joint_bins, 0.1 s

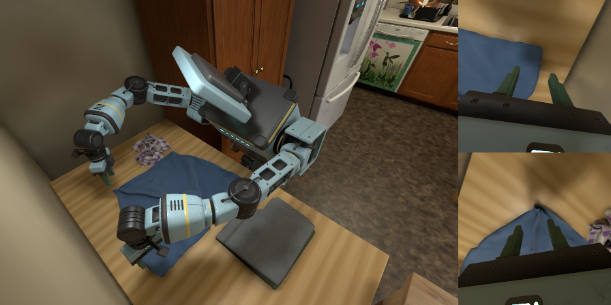R joints -31 142 58 75 113 -80 67, 619 -308 918, 2 0 -100, -61 -79 -1, 46. L joints 127 4 -84 38 -93 95 -55, 686 94 902, 3 -1 -100, 100 1 3, 55. Torso joints 319. Base. Camera 723 490 1644, -52 -50 -69, -68 74 -2

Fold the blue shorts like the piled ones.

126 128 129 127 126 129 113 107 127 125 127 122 128 128 124 127 128 128 128 128
